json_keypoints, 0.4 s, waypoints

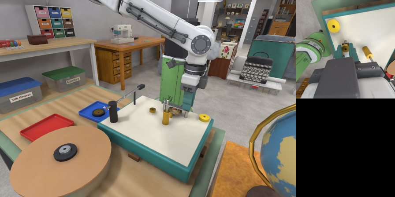R 513 415 926, 0 0 -100, 98 18 0, 23. Base. Camera 981 618 1208, -67 -57 -47, -66 75 4
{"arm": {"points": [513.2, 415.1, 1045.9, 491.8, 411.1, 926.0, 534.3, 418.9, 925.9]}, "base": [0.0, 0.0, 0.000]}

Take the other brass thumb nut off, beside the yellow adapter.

{"arm": {"points": [513.8, 415.8, 1053.8, 503.7, 414.0, 933.8, 523.4, 417.6, 933.8]}, "base": [0.3, 0.1, 0.000]}
